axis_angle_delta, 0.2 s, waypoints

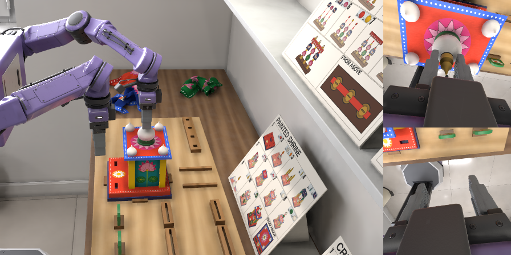R 428 -292 299, 0 -1 -100, 17 -99 1, 70. L 556 -69 243, 0 1 -100, 8 -100 -1, 29. Base. Camera 563 -1438 1012, 9 86 -50, 100 -7 6

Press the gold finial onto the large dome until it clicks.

right position: -0.1 0.0 0.0
left position: 0.0 0.0 1.5; rotation: -0.40 -0.16 -0.90 0.8
base: 0.0 0.0 0.0
